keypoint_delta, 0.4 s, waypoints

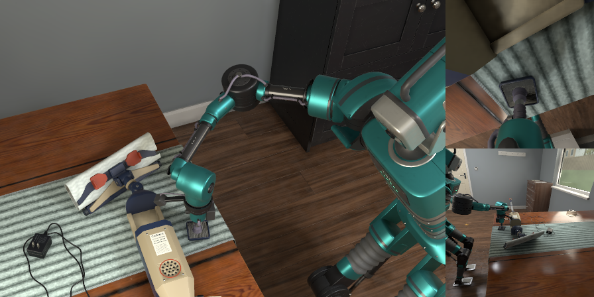R -12 1236 912, 0 100 0, -15 0 99, 0. Camera 1248, 3 72 70, 100 -4 0

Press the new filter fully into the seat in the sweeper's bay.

R500507500500501500500501500
